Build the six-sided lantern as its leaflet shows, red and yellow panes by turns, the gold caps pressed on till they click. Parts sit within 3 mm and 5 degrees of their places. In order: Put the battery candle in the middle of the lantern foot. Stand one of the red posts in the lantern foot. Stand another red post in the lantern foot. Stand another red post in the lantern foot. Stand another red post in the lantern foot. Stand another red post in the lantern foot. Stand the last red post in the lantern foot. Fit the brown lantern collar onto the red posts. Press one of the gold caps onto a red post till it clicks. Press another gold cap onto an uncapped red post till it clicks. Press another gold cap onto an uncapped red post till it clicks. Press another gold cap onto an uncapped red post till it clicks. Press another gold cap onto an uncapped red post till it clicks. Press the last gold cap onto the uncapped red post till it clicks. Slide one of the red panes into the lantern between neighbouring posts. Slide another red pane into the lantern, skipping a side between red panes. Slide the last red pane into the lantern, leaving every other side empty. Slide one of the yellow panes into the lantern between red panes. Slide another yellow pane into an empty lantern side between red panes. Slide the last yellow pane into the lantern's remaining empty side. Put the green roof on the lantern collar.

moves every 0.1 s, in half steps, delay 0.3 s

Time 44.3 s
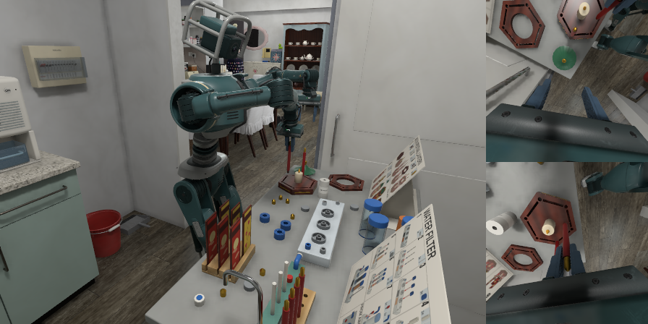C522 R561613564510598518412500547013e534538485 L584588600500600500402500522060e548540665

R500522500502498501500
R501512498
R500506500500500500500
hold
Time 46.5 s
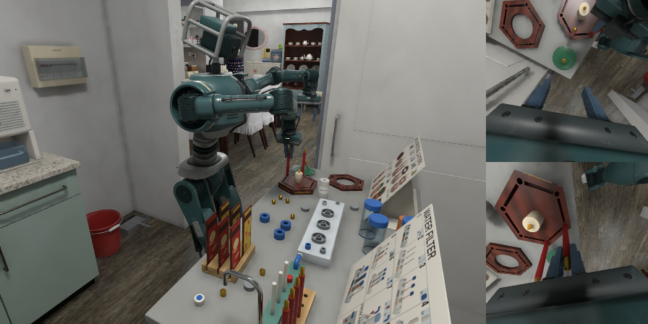C522 R562626572509598519411500545017e536546494 L584588600500600500402500522060e548540665

R500468500
R500442500
R498420499500502500500
R499414490501510498500e489444484
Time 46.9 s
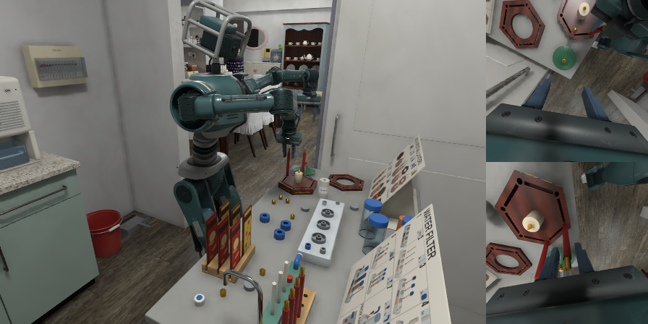C522 R562625572509598519411500545030e536546494 L584588600500600500402500522060e548540665

R499420476501520498500
R498432451503530499500
R495446426503536499500
R492460408503538499500
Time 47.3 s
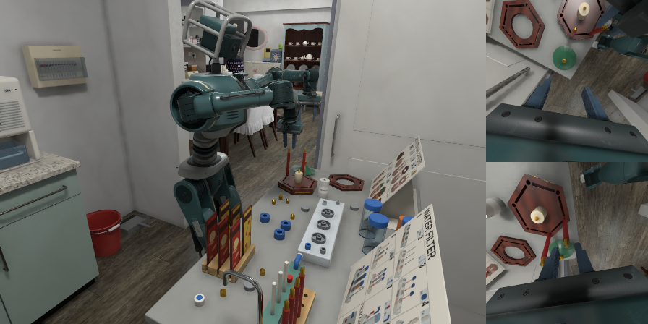C522 R561610571511598519412500547030e535538492 L584588600500600500402500522060e548540665

R491474398501538498500e463464413
R492484393501538498500e457468414
R490492392501538498500e452474415
R489496389501540498500
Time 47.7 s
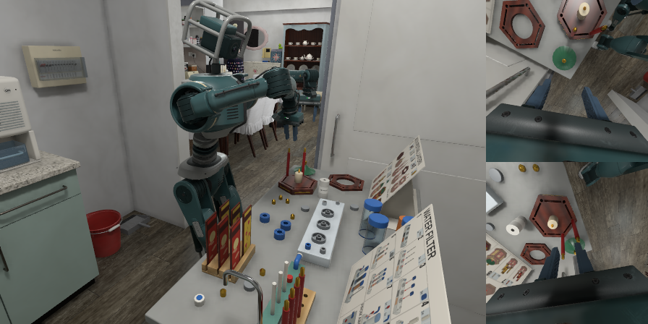C522 R560598558516597518425500567030e530528478 L584588600500600500402500522060e548540665

R489500389501540498500
R490500392501540498500
R489500389501540498500e436494429
R489500389501540498500e431494433
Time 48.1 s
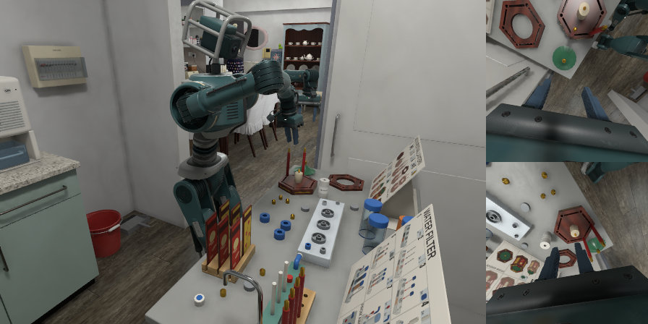C522 R558596535522596514447501585030e520523460 L584588600500600500402500522060e548540665

R489500389499540497500
R489500389499538497500
R491500388499538497500
R489500389499540497500e426510453
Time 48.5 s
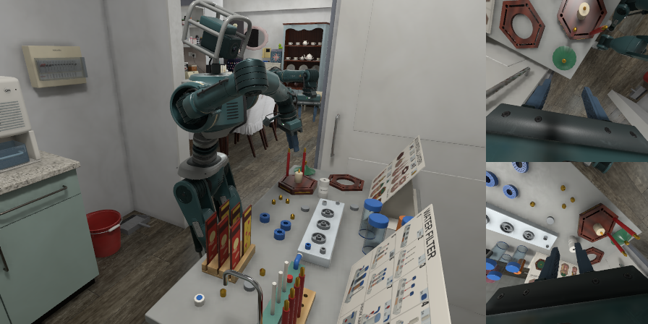C522 R556596512527596508473500596030e507522445 L584588600500600500402500522060e548540665

R489500389498540499500e427510459
R488500391498540499500e429516462
R489500389499540497500e430520468
R491500414499532497500
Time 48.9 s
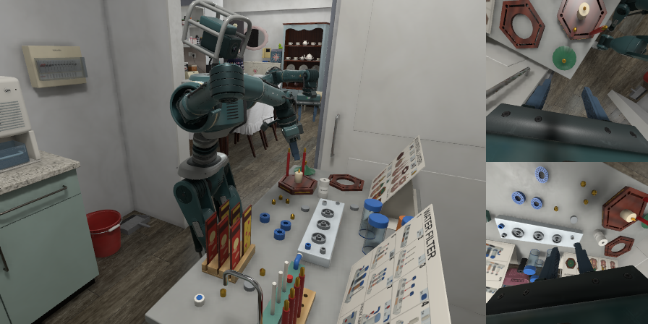C522 R554596489531595500501500600030e491524433 L584588600500600500402500522060e548540665

R494500456
R499500490
hold
hold
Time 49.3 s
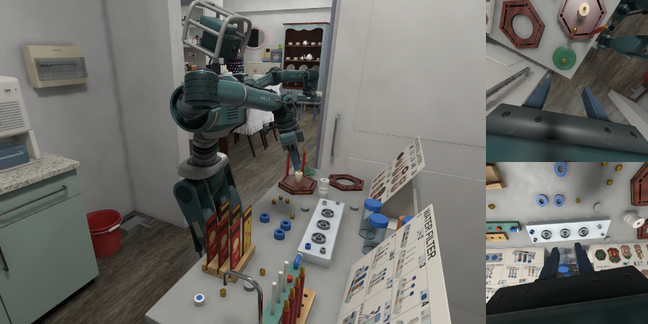C522 R551596468531595492528499596030e477528426 L584588600500600500402500522060e548540665

hold
R494500456498516499500
R490500411498532499500
R486500387499540497500
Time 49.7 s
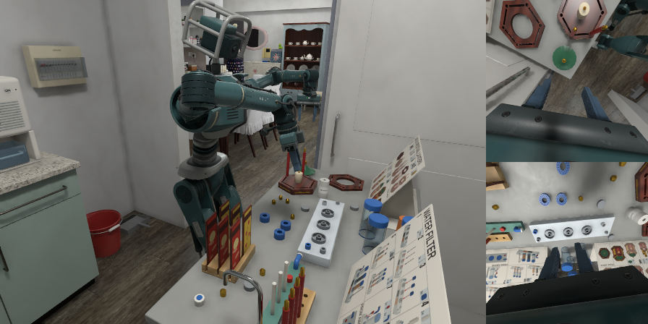C522 R551596466531595491529499596030e476528426 L584588600500600500402500522060e548540665

R489500387498540496500
R489500389498540496500
R487500390497540498500
R485500389498540499500
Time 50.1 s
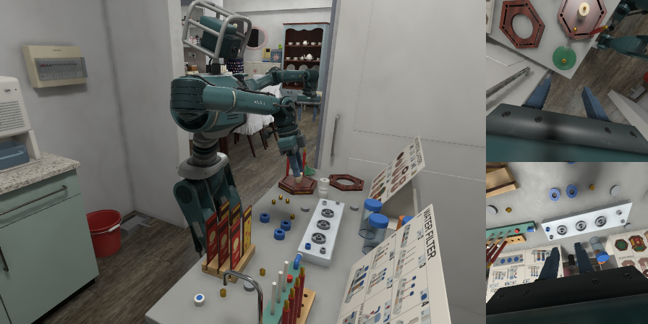C522 R549596452530594485546500589030e469532423 L584588600500600500402500522060e548540665

R485500389497540498500
R486500387497540498500
R485498389497540498500
R487500390497538498500
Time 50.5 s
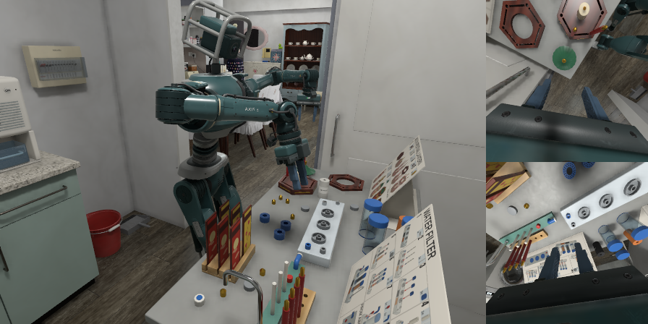C522 R546596429526594476569499572030e461537421 L584588600500600500402500522060e548540665

R487502390497538498500e507500500
R487506390496540500500e516496501
R486508392496540500500e522504499
R485520393496540500500e527516498
